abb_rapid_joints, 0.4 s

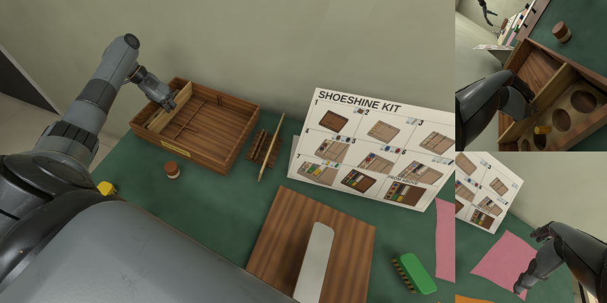R joints -3 42 32 116 51 -90 -4, 461 -520 248, 0 0 -100, 100 0 0, 96, tips 17 -13 122, 29 106 123, 6 107 125, -18 107 121. L joints 18 50 8 65 84 -95 -112, 518 511 85, 27 -1 -96, 3 100 0, 0, tips 17 -37 123, 24 -54 124, 6 -53 124, -14 -43 56. Torso joints 719. Base. Head 29 56. Camera 113 34 662, 49 27 -83, 48 -88 0
T_ROB_R: MoveAbsJ [-3.3,41.7,31.9,116.2,51.2,-90.2,-4.2], vmax, fine, tool0;
T_ROB_R: g_MoveTo 96.0;
T_ROB_R: Set_thumb [16.8,-12.6,122.0];
T_ROB_R: Set_index [29.1,106.0,123.5];
T_ROB_R: Set_middle [5.6,106.9,124.6];
T_ROB_R: Set_ring [-18.0,106.8,121.1];
T_ROB_L: MoveAbsJ [18.2,49.9,8.4,64.8,83.7,-95.4,-112.0], vmax, fine, tool0;
T_ROB_L: g_MoveTo 0.0;
T_ROB_L: Set_thumb [17.0,-37.3,122.8];
T_ROB_L: Set_index [24.1,-54.0,124.4];
T_ROB_L: Set_middle [5.6,-53.2,123.9];
T_ROB_L: Set_ring [-13.6,-43.0,56.2];
Set_torso [719.1];
Set_base [0.0,0.0,0.0];
Set_head [28.5,56.0];

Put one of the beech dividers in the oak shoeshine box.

T_ROB_L: MoveAbsJ [18.7,49.1,7.6,62.7,83.1,-94.3,-113.7], vmax, fine, tool0;
T_ROB_L: Set_thumb [21.3,-65.2,109.8];
T_ROB_L: Set_index [23.2,-37.6,117.0];
T_ROB_L: Set_middle [5.6,-39.7,116.1];
T_ROB_L: Set_ring [-13.5,-43.1,56.2];
